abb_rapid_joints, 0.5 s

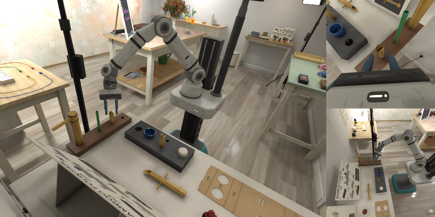R joints 31 39 97 57 53 59, 641 -176 91, 44 52 -74, 76 -65 0, 41. Torso joints 488. Base. Camera 1109 433 647, -70 -44 -56, -58 81 10
MoveAbsJ [31.1,38.9,97.2,57.2,52.7,59.3], vmax, fine, tool0;
g_MoveTo 41.2;
Set_torso [488.2];
Set_base [0.0,0.0,0.0];

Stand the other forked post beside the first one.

MoveAbsJ [28.5,42.3,96.5,60.8,50.1,57.2], vmax, fine, tool0;
g_MoveTo 40.3;
